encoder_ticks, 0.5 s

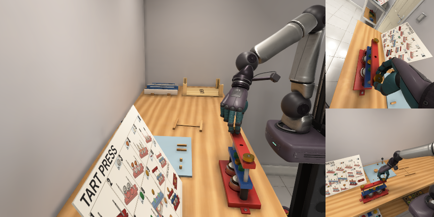R joints -9 -2 22 117 34 38 -55, 360 267 155, 0 0 -100, 45 90 0, 20, tips 16 29 124, 23 64 125, 6 65 125, -10 40 63, -21 39 57. Torso joints 566. Base. Camera 540 1051 488, 8 -94 -32, -100 -9 0
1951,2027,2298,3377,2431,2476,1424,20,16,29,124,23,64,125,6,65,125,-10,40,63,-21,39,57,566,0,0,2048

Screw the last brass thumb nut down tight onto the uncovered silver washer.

2006,1975,2456,3411,2029,2378,2154,6,18,54,115,21,52,121,5,52,119,-10,40,58,-21,40,53,566,0,0,2048
